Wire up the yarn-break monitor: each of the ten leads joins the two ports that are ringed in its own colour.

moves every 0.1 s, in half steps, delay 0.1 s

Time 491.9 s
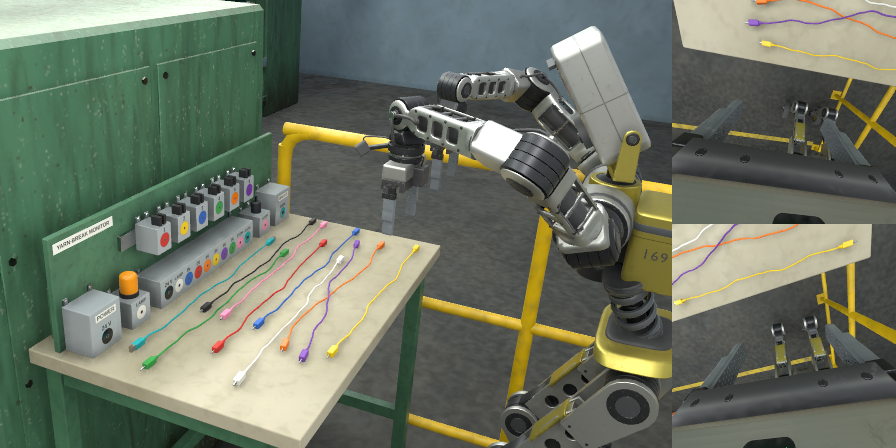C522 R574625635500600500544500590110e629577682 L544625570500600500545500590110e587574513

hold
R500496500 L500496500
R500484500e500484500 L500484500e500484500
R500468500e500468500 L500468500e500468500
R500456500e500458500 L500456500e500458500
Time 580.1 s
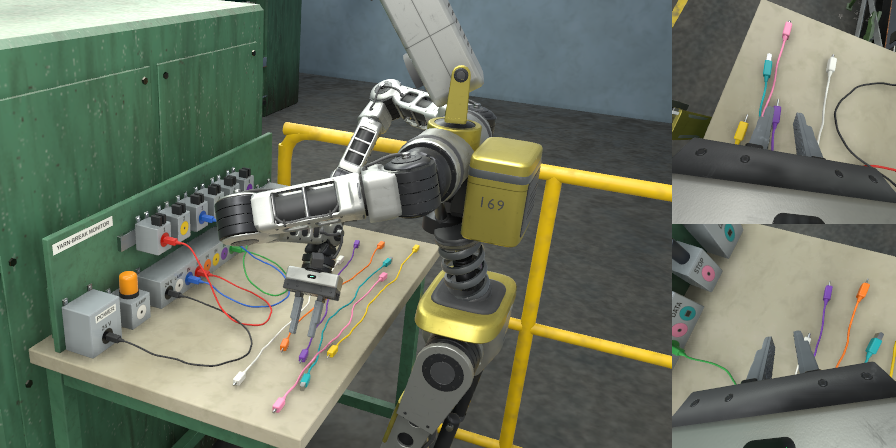C522 R515677678493581558599500511028e553594700 L500685559484581443404500526029e471612537

R563530576502536500500e568522529
R551528565502530500500e559518522
R542524550500524500500e550520515
R530520535500518500500e533516508
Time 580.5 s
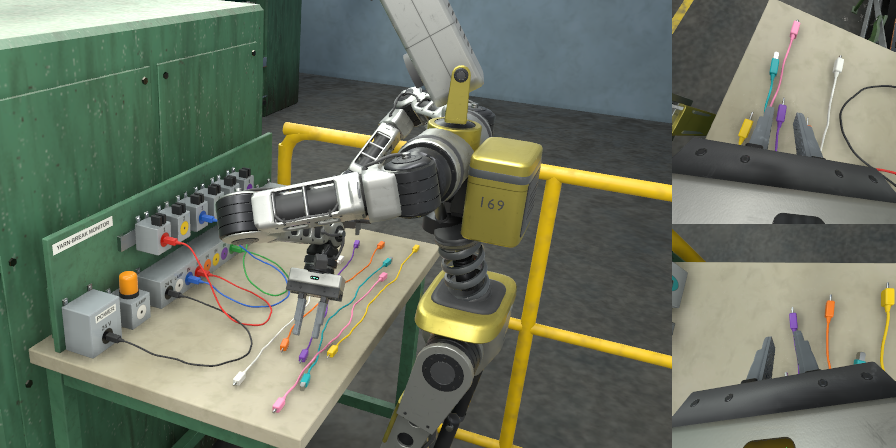C522 R528683694508581558599500486028e566599705 L500685560485581443403500526029e471612536

R516512518e519510504
R503502506500502500500
R498498500
hold
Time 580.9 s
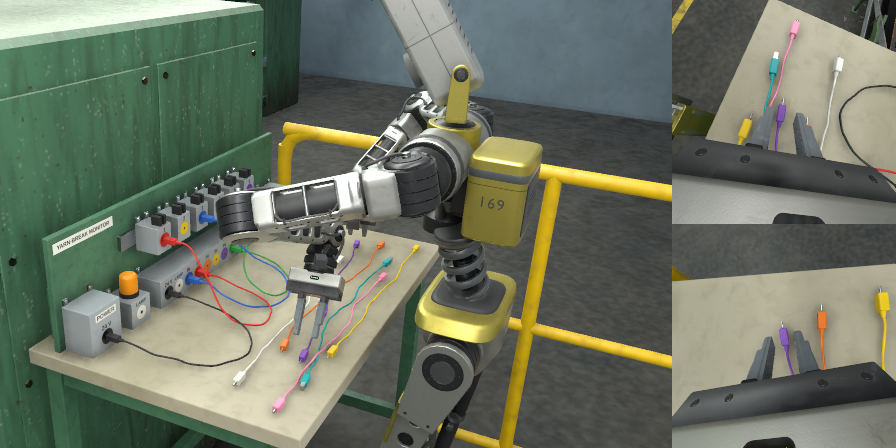C522 R531685697512581558598500480028e569600705 L500685560485581443403500526029e471612536

R500502500 L500502500500500500495
R500514504 L497514494500498500500
R501528510500502500500 L497530490500496500500
R501536512 L497538488500496500500
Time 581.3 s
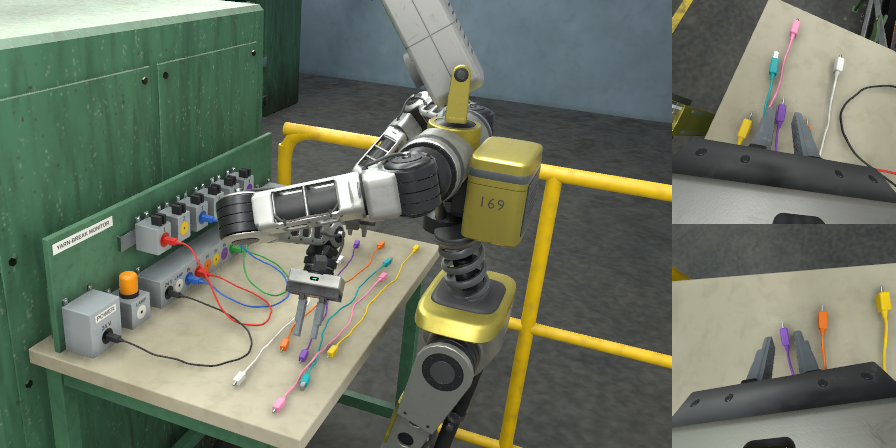C522 R531687698512581558598500480028e568601705 L500687559485581443403500525024e471614536

R499536510500502500500 L499538490500496500500
R500526504 L500526496
R500514500500500500472 L500514498502500500476
R500504500
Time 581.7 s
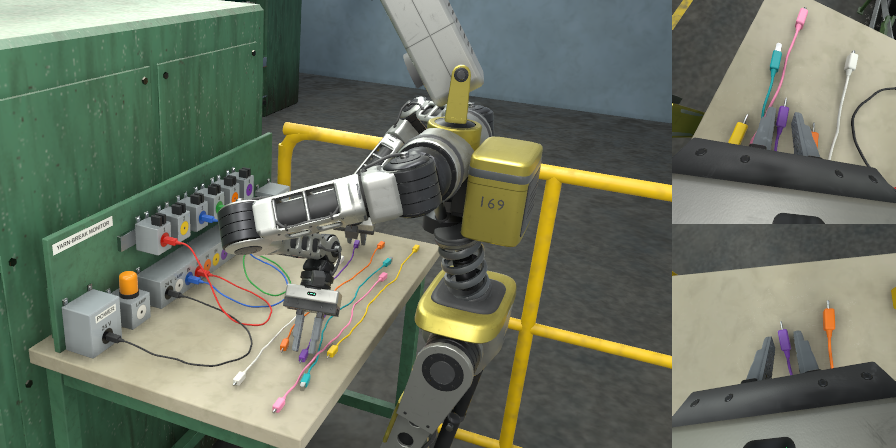C522 R531694700513581558598500479027e567604704 L500694557487581443403500522024e472616535

L500502500500500500500
hold
L500496502
R500488500 L498480504
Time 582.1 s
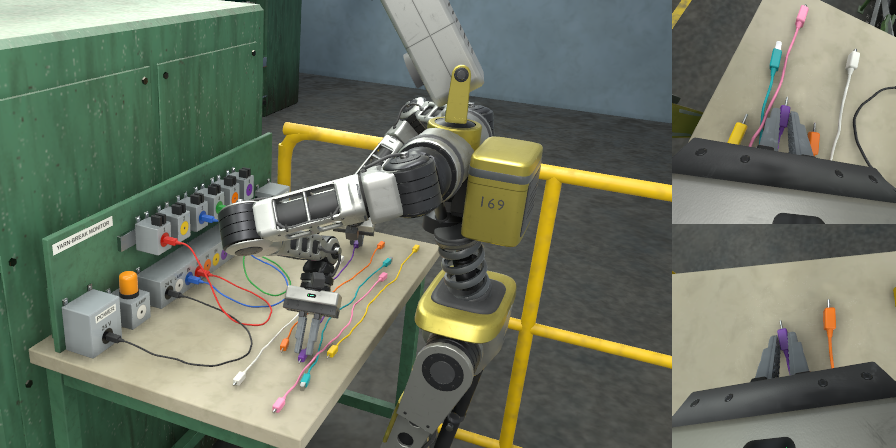C522 R531694700513581558598500479013e567604704 L500694557487581443403500522013e472617535

R496472500500498500500 L497460512500506500500
R481452496500486500500 L489442546500526500500
R467440494500474500500 L477432583500546500500e493436585
R455434491500464500500 L470436608498560500500e502428604
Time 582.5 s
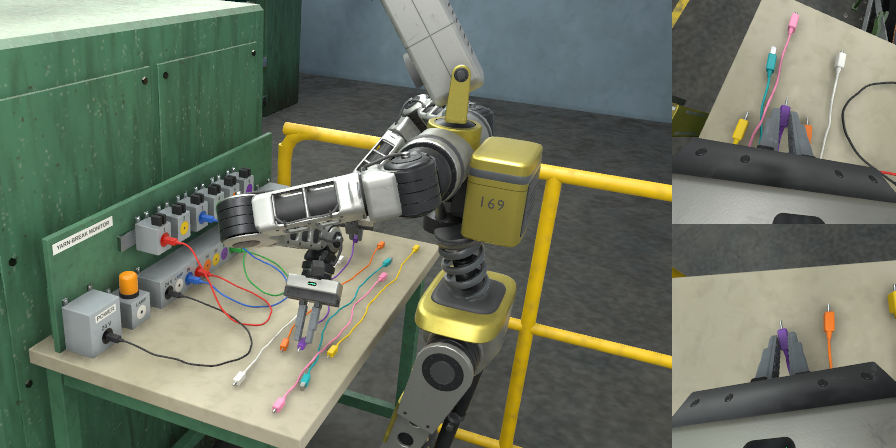C522 R528687699508581558599500486013e569599705 L498685564480581445406500535013e471608544

R449436492500458500500 L469448618500566500500
R445440490500454500500 L469458620500568500500
R444446488500454500500 L467462620502568502500
R444452488500456500500 L467462622504566502500
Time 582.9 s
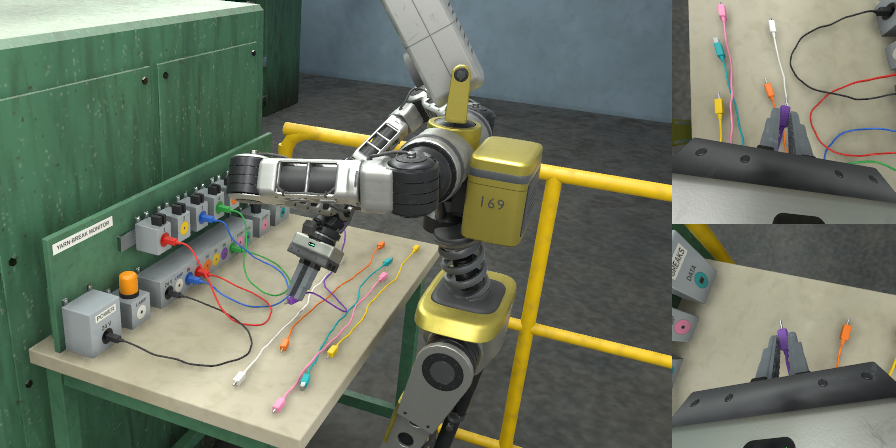C522 R517673697490581558599500517013e570592706 L491674589456581461433500575013e474598562

R444456488500456500500e506472501 L467464622506566503500
R444456488500454500500e508468501 L467464620510568503500
R446458488498454500500 L469464620514568502500e507468511
R446458488498456500500 L469464618516566502500e500478498
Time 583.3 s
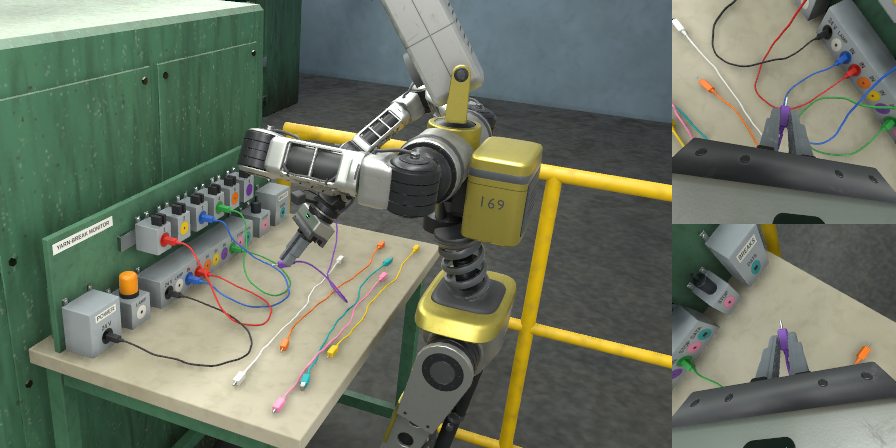C522 R505663695471581552587500549013e572587706 L484666615442581491477494597013e477589568

R445458490500456500500 L471468618516566500500
R445460490500454500500 L469476616520566498500
R444468488500454500500 L468496608524560495500
R442474488500456502500 L464534578523542493500
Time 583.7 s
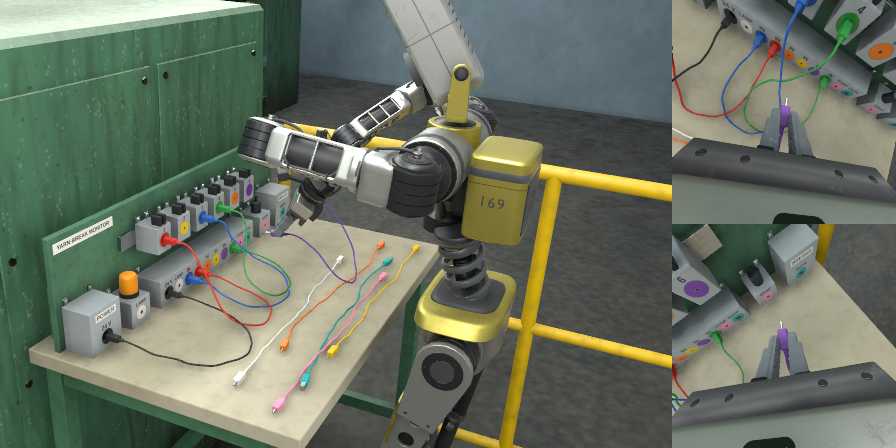C522 R493655692456581539566500575013e574583706 L478660641447580529524481595013e476587566

R440480487500458502500 L463574546521522492500
R440492485500464500500 L462594524521508492500
R441500480500474500500 L461596514517502492500
R447510480500486500500 L455586515513500494500
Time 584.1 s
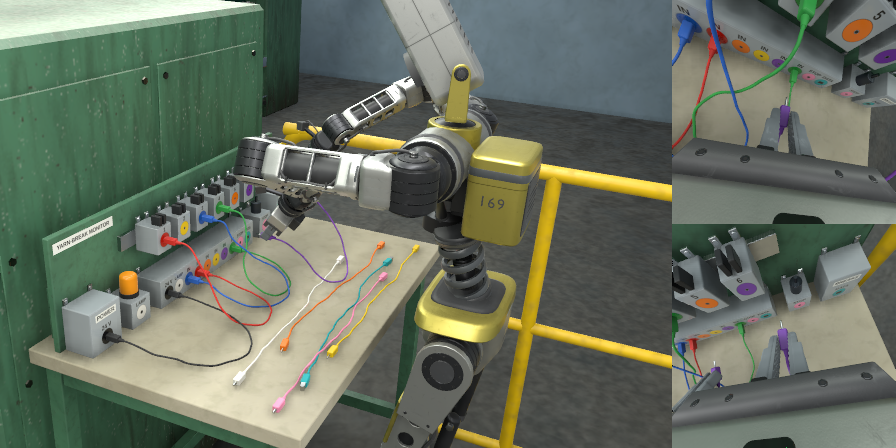C522 R481652689447581525543500590013e569581705 L470674651457576549537466586013e475601563

R456514483 L448570518508498495500
R466514488 L450548518
R475510489 L459530513
R485504494 L479514506502500500500
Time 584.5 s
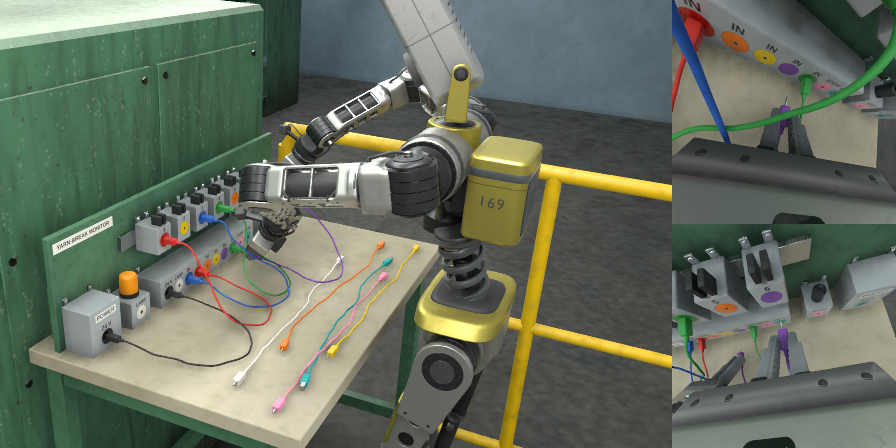C522 R472654686446581523539500592013e561582702 L460687655458575552536461585013e478609565

L494504501
hold
hold
hold
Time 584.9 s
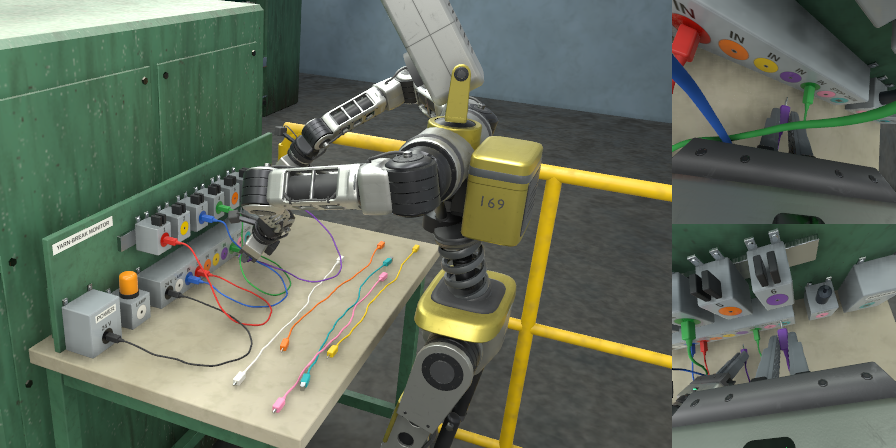C522 R470654685446581523539500592013e560582702 L458688655458574553536461584013e478610565

hold
R491500505 L489502505
R479500510 L479504510
R469500513 L471502513
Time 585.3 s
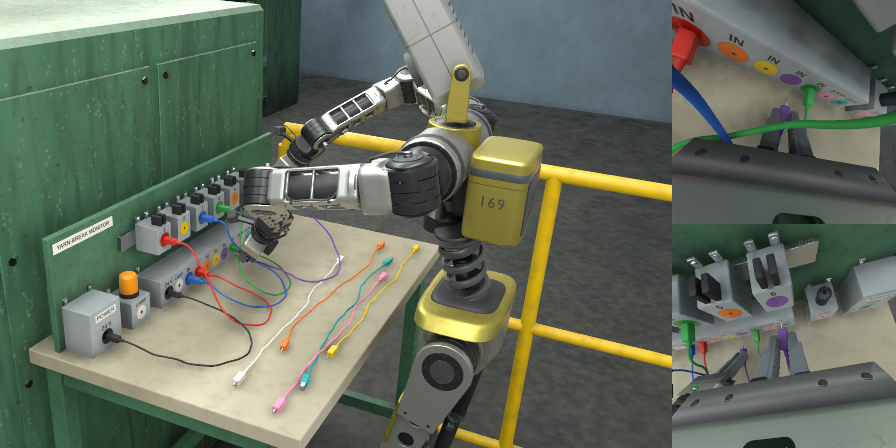C522 R468654686446581523539500592013e559582702 L456689656458574552536461585013e479610566

R466500516500500502500 L467500514
R469498513 L471500513
R475498511e483492490 L475500511
R477498509e483494490 L477500511498498500500
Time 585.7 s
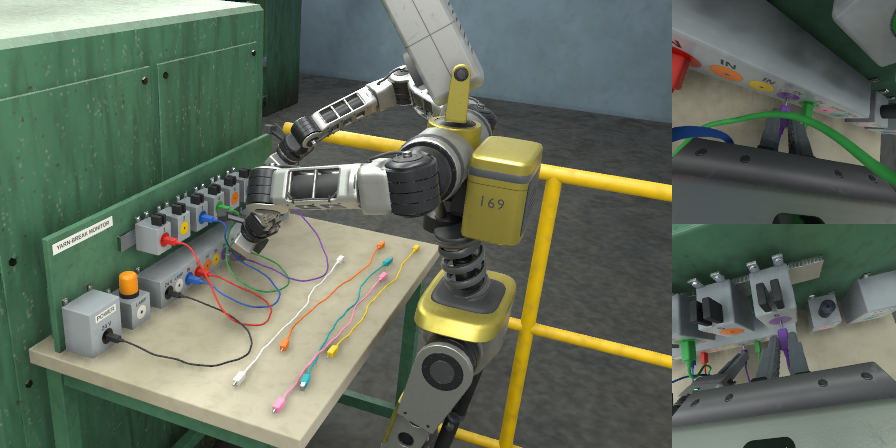C522 R462654689445581523539500592013e554582700 L450689659459574552536460584013e481611569

R475500511 L471500511
R475500511 L473500509
R473500513 L471500511
R475500511 L473500509
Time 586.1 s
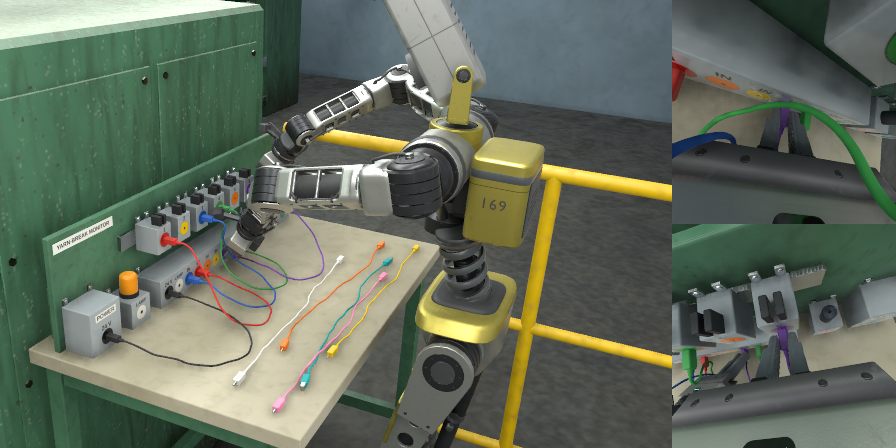C522 R460654690447581523539500592013e552582698 L448689660459575551535461585013e482611571

R479500510 L479500508502500504500
R491500505 L490500503
R500500500 L502500498
R502500500 L504500498
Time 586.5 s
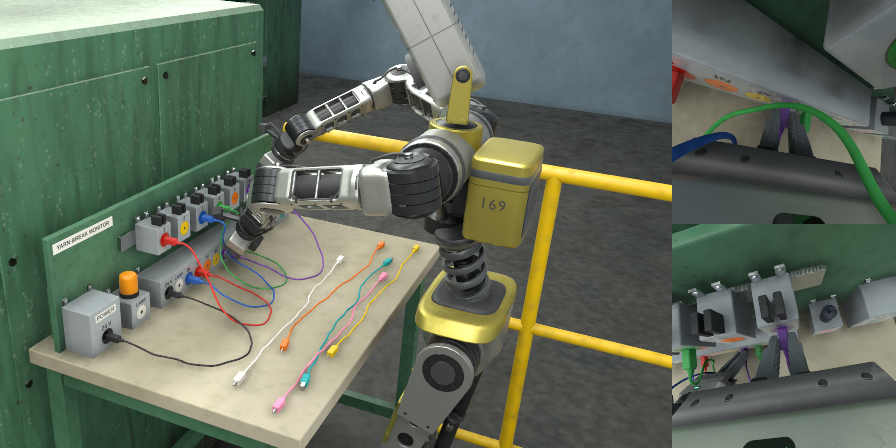C522 R460654690446581523539500592013e553582699 L448689660458574552536461585013e481611570

R502500500
hold
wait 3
R504500500
hold
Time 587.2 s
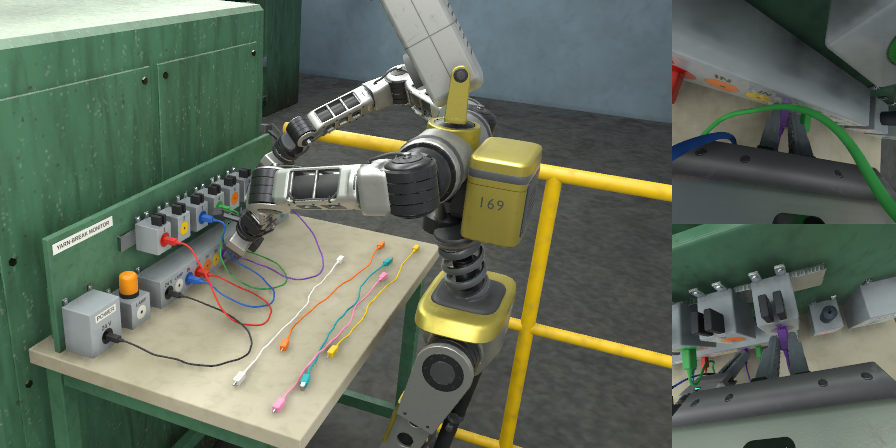C522 R460654690445580523539500592013e553582699 L448689660458574552536461585013e481611570

hold
R504500500500500498513 L504498498500500500510
hold
L502498498
hold
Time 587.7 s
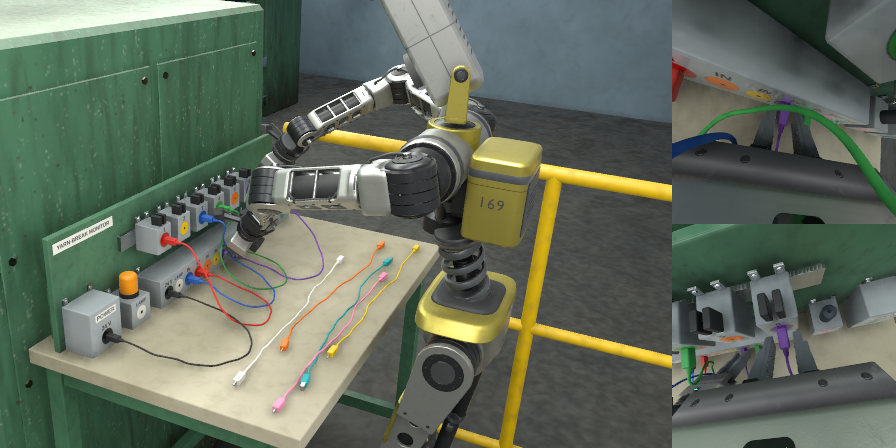C522 R461654690446581523539500592026e553582699 L448688660458574552536461585023e481611570

R508494497 L503496494
R521482492 L516484484
R543474489500508500500 L537470472498500500503
R571472490500522500500 L562464461494500501500e474458469
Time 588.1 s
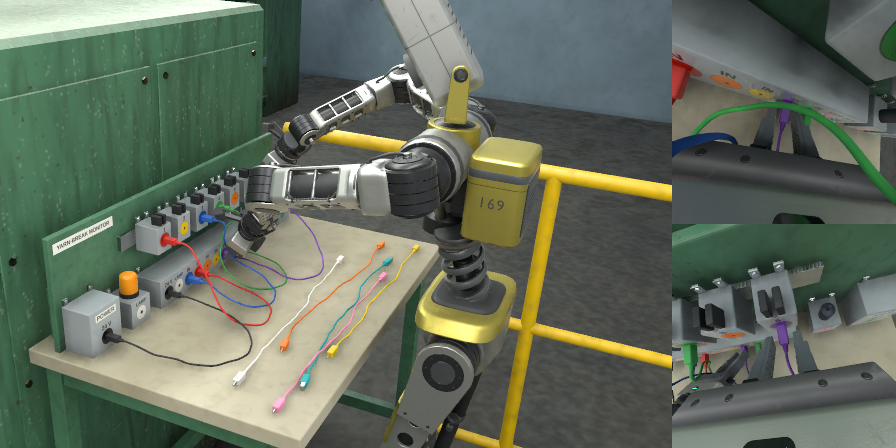C522 R464652689446581523540500592026e557580701 L451686658458574552536461585023e478608566

R596490497500538498503 L580454457488500503500e479450478
R610516508500554498500 L588440460483500506500e490438497
R614540515500566500500 L579422465479498508500
R617552517500570500500 L561402469475494509500
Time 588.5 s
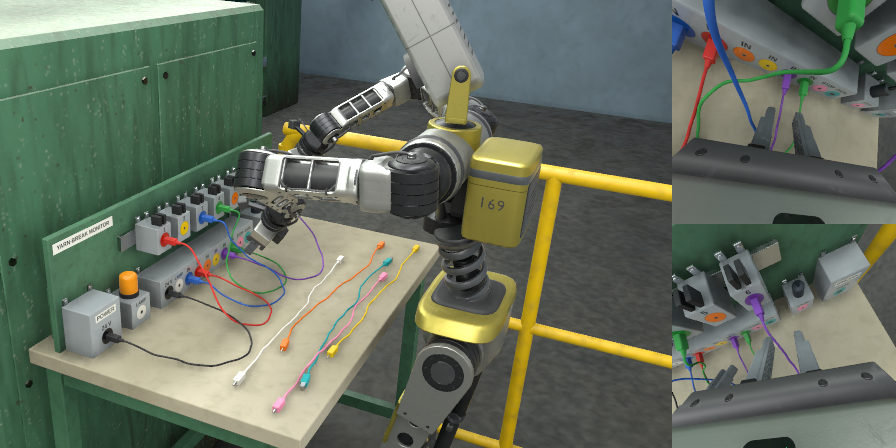C522 R485652689456581539566500575029e566581704 L467675649455577545537470588026e475595564

R619558517502568498500 L545412457475480507503
R619558517502568498500e507526505 L537448432476460505500
R619558517500568500500 L528490410478444504500
R616558515500568500500 L521516401482436502500
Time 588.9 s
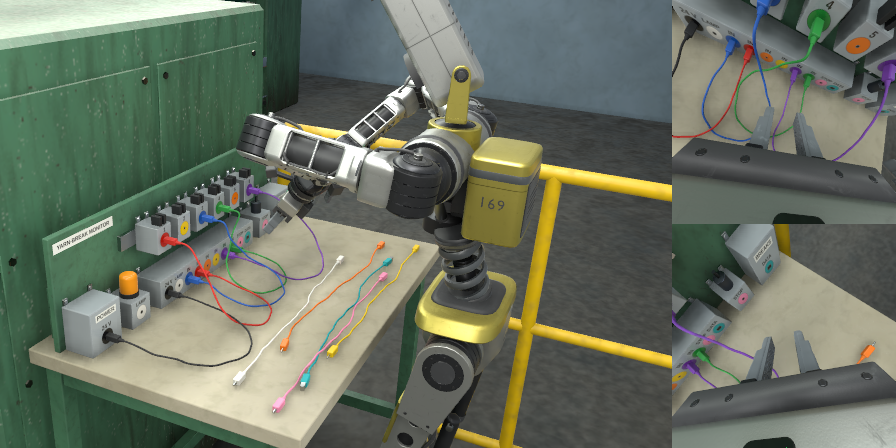C522 R510664692481581556594500533029e569588706 L476660637445580522519487597029e478584568

R612558516500566498500 L521532399486432500500
R604556513500562500500 L521536397490432499500
R594552512500554500500 L521538397490432497500
R582548509500546500500e530534503 L521536399492432497500
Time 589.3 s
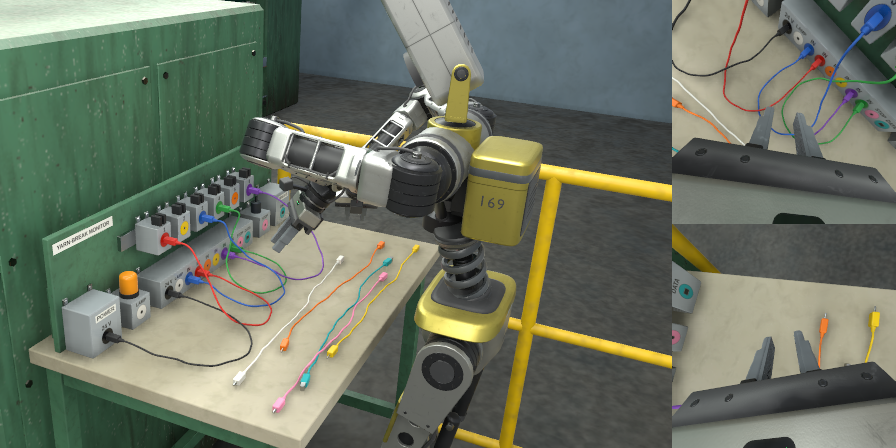C522 R533676695507581558599500487029e574595707 L480666616443581486471496596029e477591568

R563542507500538500500e528530503 L521536399494432499500
R547534507500528500500e520524500 L521536399498432498500
R529522505500518500500 L521538399500432498500
R512510501 L521538401500434498500
